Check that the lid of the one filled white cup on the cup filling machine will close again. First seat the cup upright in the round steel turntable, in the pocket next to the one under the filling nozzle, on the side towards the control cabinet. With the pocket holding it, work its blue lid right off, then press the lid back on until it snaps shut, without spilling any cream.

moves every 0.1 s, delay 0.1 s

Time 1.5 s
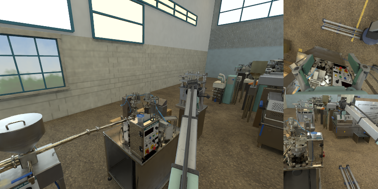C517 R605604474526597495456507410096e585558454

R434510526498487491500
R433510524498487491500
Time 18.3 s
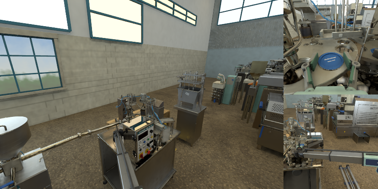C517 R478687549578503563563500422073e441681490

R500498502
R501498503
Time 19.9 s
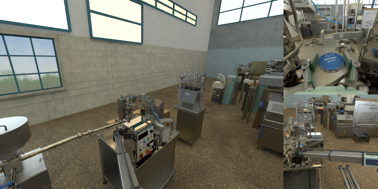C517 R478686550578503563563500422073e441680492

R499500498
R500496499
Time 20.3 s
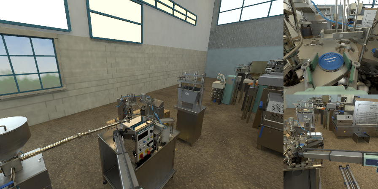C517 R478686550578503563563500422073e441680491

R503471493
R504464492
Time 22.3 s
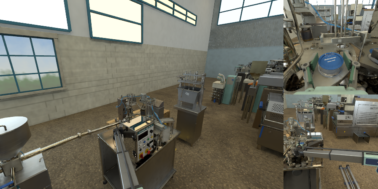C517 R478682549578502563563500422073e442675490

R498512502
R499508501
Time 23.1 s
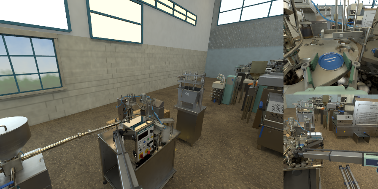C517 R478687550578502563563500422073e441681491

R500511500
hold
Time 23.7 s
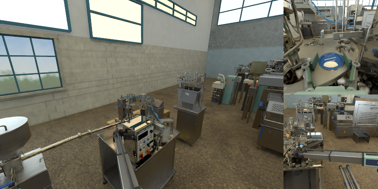C517 R478687550578501563563500422073e441682491

R500500500
R499497500499500501500
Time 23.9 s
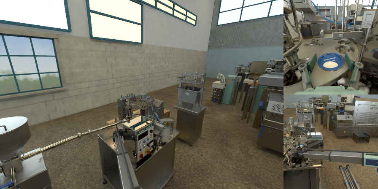C517 R478687550578501563563500422082e441682491

R499493499
R499484495
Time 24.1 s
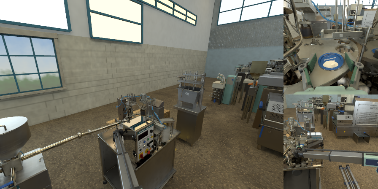C517 R478687550578502563563500422082e441681491

R498475490
R494464483
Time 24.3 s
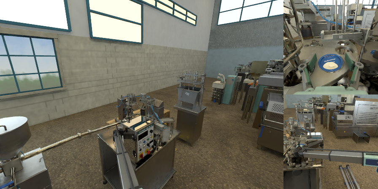C517 R478684549578502563563500422082e441679490

R488455477
R481450472
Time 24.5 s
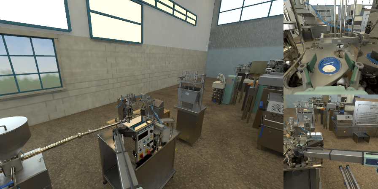C517 R477678546578502563563500422082e441675488

R476450470
R477457473
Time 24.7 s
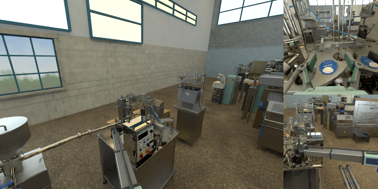C517 R474670542578503563563500422082e438667484

R480467478
R487480487
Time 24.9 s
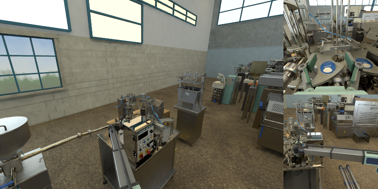C517 R469663537578503563563500422082e435660479

hold
hold
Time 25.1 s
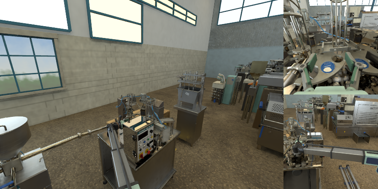C517 R468660535578503563563500422082e433656476

R499499500
hold
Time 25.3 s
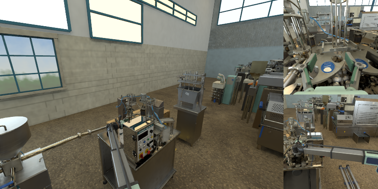C517 R467659535578503563563500422082e432656476

hold
hold
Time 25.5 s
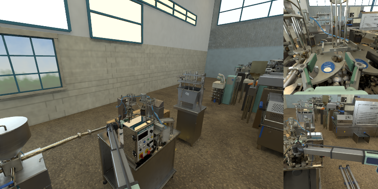C517 R467659535578502563563500422082e432656476

hold
hold
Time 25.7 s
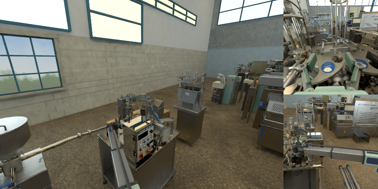C517 R467659535578502563563500422082e432656476

hold
hold
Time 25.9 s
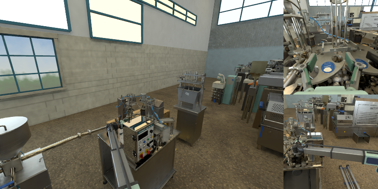C517 R467659535578502563563500422082e432656476

hold
hold
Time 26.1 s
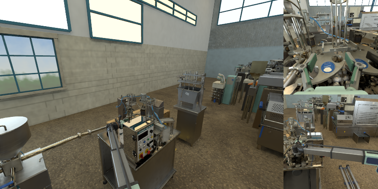C517 R467659535578502563563500422082e432656476

hold
hold
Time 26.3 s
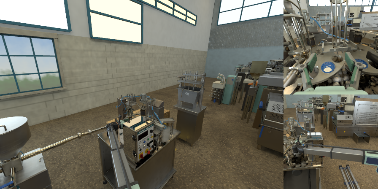C517 R467659535578502563563500422082e432656476

hold
hold
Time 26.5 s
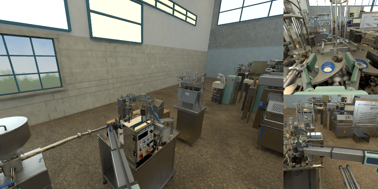C517 R467659535578502563563500422082e432656476

hold
hold
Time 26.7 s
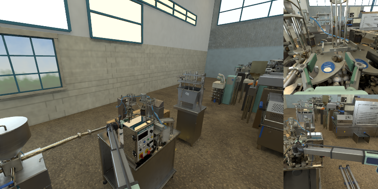C517 R467659535578502563563500422082e432656476

hold
hold
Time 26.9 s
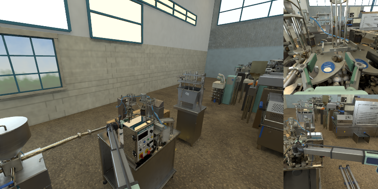C517 R467659535578502563563500422082e432656476

done
